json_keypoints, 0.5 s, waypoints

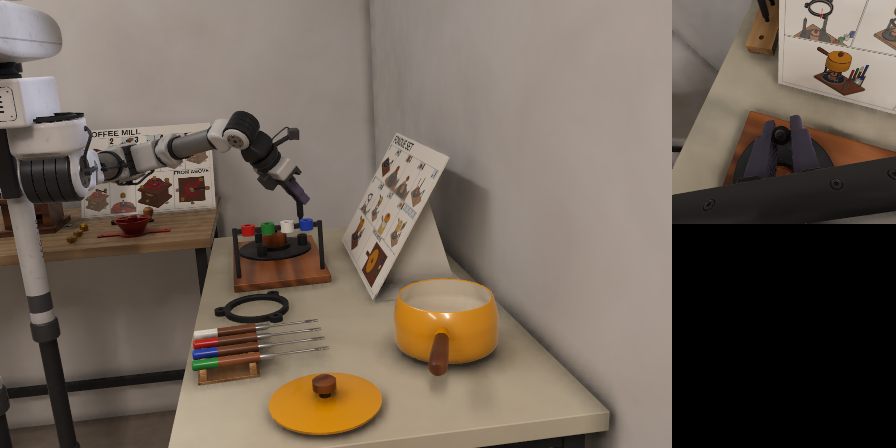R 705 233 137, 54 32 -78, 50 -86 0, 15. Base. Camera 626 -1206 445, 11 96 -25, 99 -12 -6
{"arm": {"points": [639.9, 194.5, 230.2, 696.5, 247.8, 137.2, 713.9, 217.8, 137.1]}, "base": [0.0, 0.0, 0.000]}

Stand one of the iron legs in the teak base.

{"arm": {"points": [640.2, 194.3, 215.4, 698.9, 244.2, 122.4, 712.3, 221.3, 122.3]}, "base": [-0.1, -0.2, 0.000]}
